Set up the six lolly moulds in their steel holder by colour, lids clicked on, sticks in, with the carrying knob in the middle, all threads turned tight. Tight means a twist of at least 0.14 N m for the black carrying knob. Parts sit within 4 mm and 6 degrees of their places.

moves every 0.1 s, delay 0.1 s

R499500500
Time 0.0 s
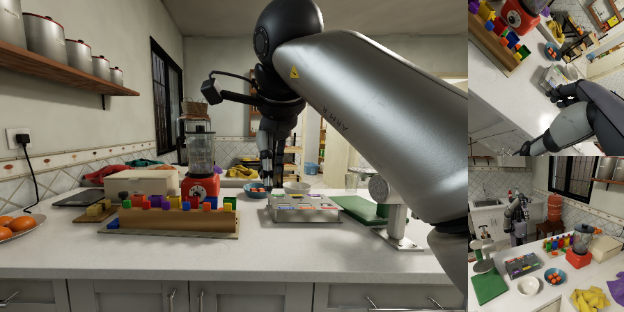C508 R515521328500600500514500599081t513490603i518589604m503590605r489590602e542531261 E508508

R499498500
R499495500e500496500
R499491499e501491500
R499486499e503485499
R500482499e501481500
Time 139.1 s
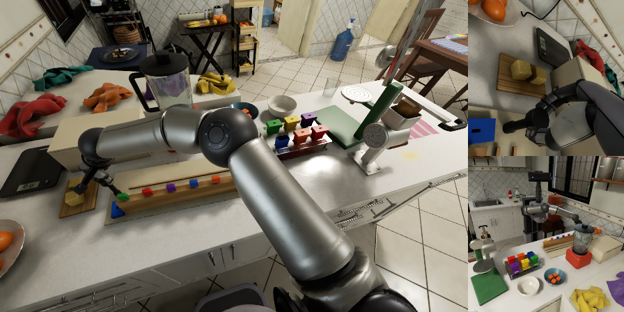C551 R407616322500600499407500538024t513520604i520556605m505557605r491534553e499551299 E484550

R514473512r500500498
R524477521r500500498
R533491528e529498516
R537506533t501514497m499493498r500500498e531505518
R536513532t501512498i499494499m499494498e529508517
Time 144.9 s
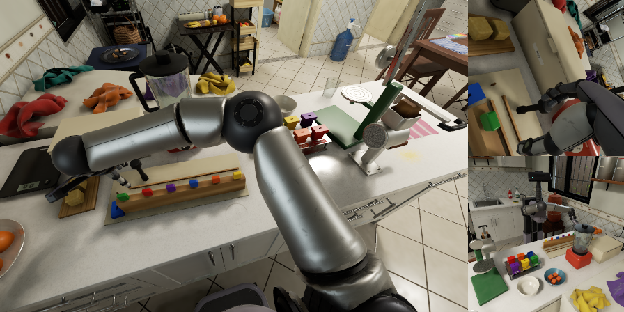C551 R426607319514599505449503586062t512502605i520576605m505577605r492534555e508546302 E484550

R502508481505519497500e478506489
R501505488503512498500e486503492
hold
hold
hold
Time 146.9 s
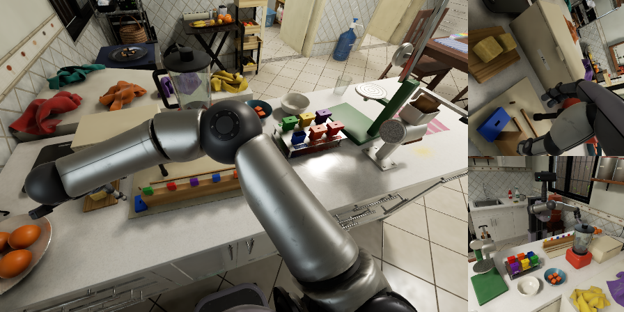C551 R427609314519598507467500594062t512502605i520576605m505577605r492534555e500547298 E484550

R499526499
R499537499
R500536500e494518504
R501524500
R501512499
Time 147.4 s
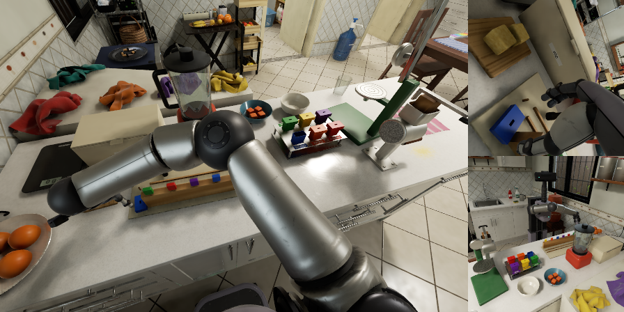C551 R427622314519598507467500594062t512502605i520576605m505577605r492534555e498552298 E484550

hold
hold
hold
R500516500499499500500
R500532499
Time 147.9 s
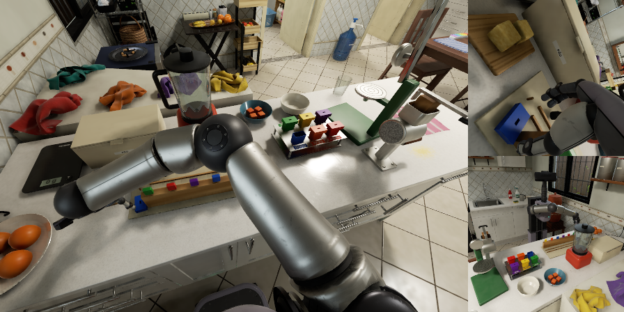C551 R427624314518598507467500594062t512502605i520576605m505577605r492534555e497554299 E484550

R500536499
R499527499
R499514499
hold
hold
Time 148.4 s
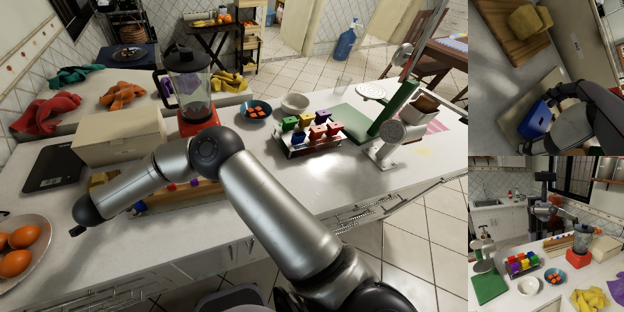C551 R427636313519598506466500594062t512502605i520576605m505577605r492534555e495559299 E484550

R501499500
hold
Rt500503500i500496500m500496500
Rt500504500i500495500m500495500
Rt500504500m500495500
Rt500504500i500495500m500495500
Rt500504500i500495500m500495500
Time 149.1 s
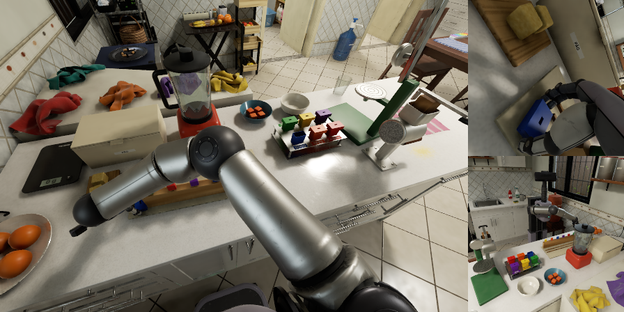C551 R427636314518598506466500594055t512505605i520572605m505572605r492534555e495559299 E484550

Rt500504500i500495500m500495500
Rt501500500i499500500m501500500
Rt501511499i499496499m500496499r500500499
Rt501523497i499491499m500491498r500500497
Rt502530494i499486498m499486497
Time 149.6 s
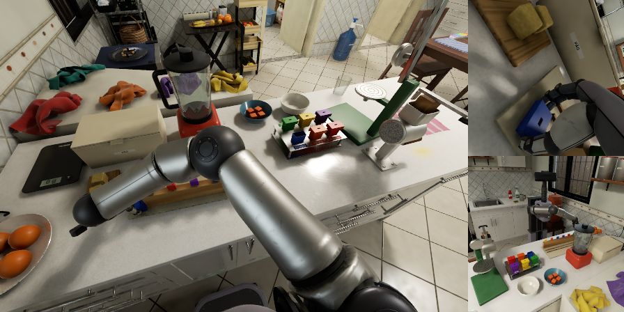C551 R427636314518598506466500594049t513507604i520569605m505569605r492534555e495559299 E484550

R500496499t501528495e501501501
R500477499t502530494i499483498m500484496r500500498e505491501
R500455499r500500498e510478500
R501439500r500500498e511470498
R501434499500499499500r500500498e513469497
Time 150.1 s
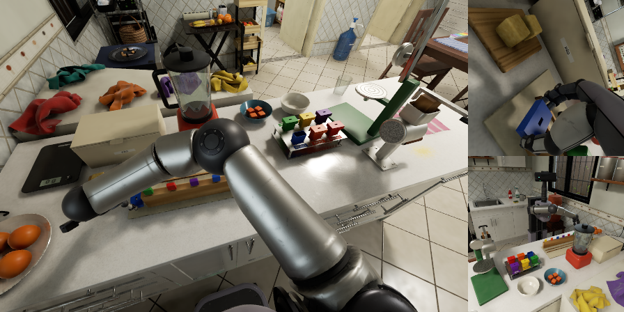C551 R427626313518598506466500594047t513508605i520568605m506568605r492534551e497556299 E484550

R502434500e513471496
R502434500500499500500r500501498e513472494
R503435501500498500500e514473493
R505435502500498500500e515475493
R510436504500496500500t502531493r500501498e519476496
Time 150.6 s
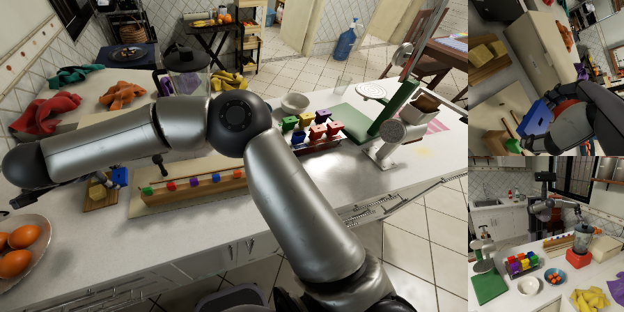C551 R428596314519598507464500593047t512508605i520568605m506568605r492535549e503542297 E484550

R517442508500493500500e526479501
R529464515500487501500e541486512
R540488521500482501500e556496521
R548505525501479501500e565505525
R550511525501479501500e567512522
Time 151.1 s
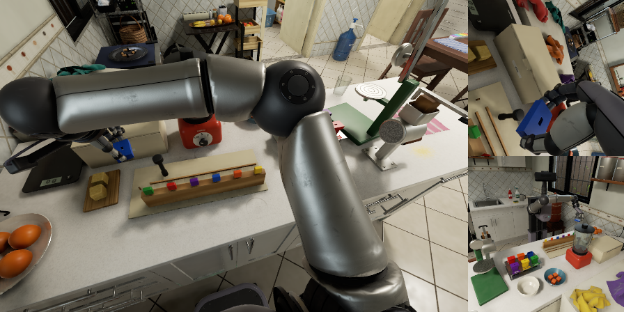C551 R439579320516598510448500586047t512508605i520568605m506568605r492536547e517535300 E484550

R550512525501479500500e567516517
R549512524500478500500e565521512
R549511525501478500500e564523507
R549511525501478500500e561526502
R549511525502479499500e557526497
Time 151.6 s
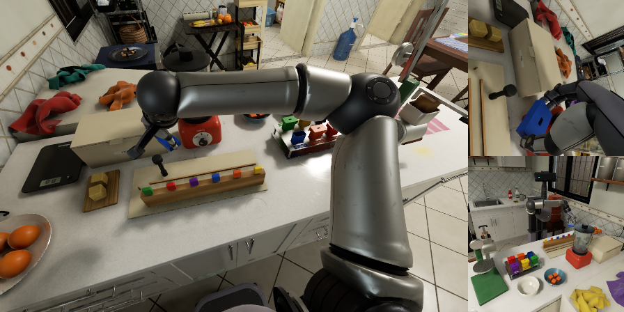C551 R463585333510598517420498560047t512508605i520568605m506568605r492536547e553544307 E484550

R548511524502479498500e552526493
R548511524502479498500e548527490
R548511525502478498500e543527488
R549511526502478498500e537525487
R549511526503478498500e531523487
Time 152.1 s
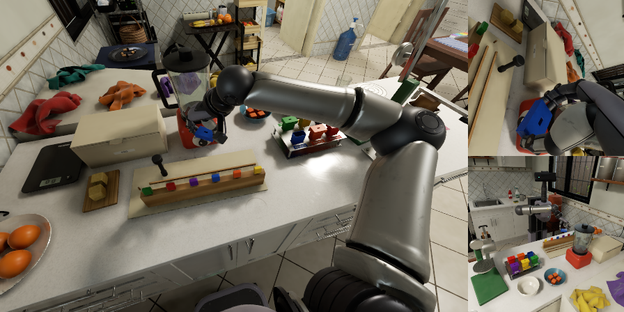C551 R483590344506597521406498534047t512508605i520568605m506568605r492536547e571554304 E484550

R548511525503478497500
R548511525504478497500
R548511525504478497500
R549511525504478497500
R549511525504478496500
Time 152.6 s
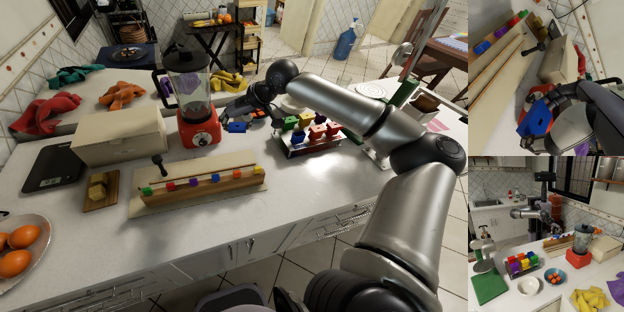C551 R508596357501596528400501497047t512508605i520568605m506568605r492536547e583564298 E484550

R547512524504479496500t503530493m499485496r500501500
R541523521504482496500e502513500
R533533517504485497500
R520528510
R508514504501496499500
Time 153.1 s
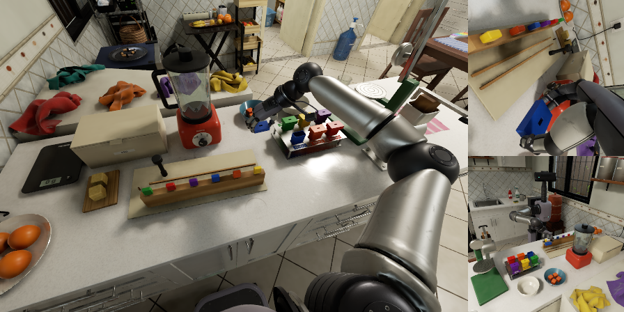C551 R525606366497595532404506472047t513508604i520568605m505568605r492537547e584569298 E484550

R501503500
hold
hold
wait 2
R498498499
hold
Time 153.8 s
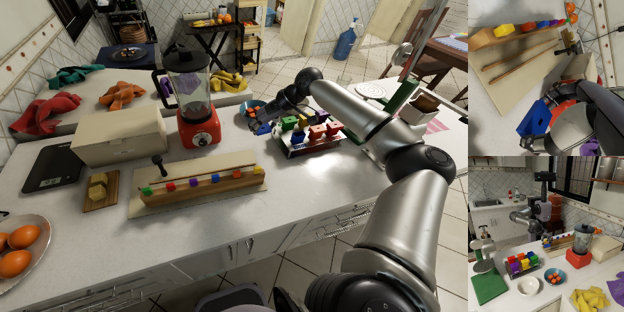C551 R526607367497595532405507471047t513508604i520568605m505568605r492537547e584570298 E484550

hold
hold
B500499500
B498491500
B496477500
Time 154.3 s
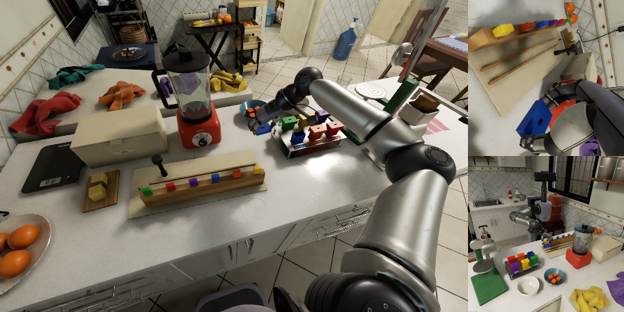C551 R526607367497595532405507471047t513508604i520568605m505568605r492537547e584570298 E484550

R502500500 B493461500
B491451500
B490446500
B491448500
R497498498 B493456500
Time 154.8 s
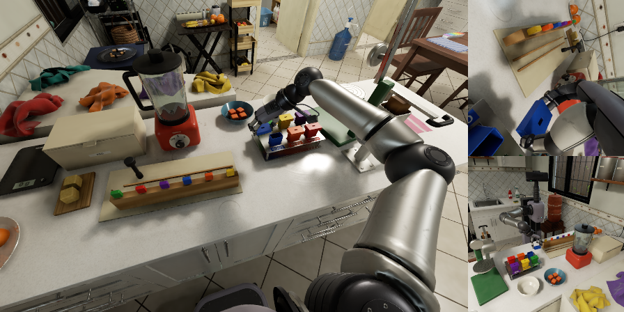C551 R525607367497595532405507471047t513508604i520568605m505568605r492537547e580570298 E484550

B495470500
B497486500
hold
hold
hold
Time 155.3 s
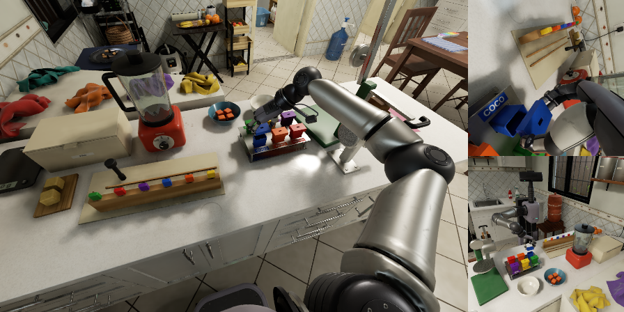C551 R525607367497595532405507471047t513508604i520568605m505568605r492537547e583569298 E484550

hold
hold
hold
hold
R499511498500499500500
